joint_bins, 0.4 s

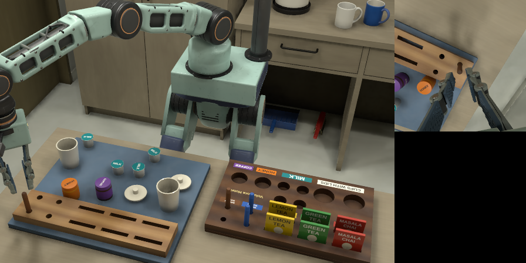R joints 27 63 8 34 -7 83 -62, 656 -286 136, 0 1 -100, 64 -77 0, 26. Torso joints 338. Base. Camera 1372 365 965, -76 -23 -61, -29 96 0

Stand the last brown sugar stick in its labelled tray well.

128 131 128 136 128 116 129 49 128 128 128 128
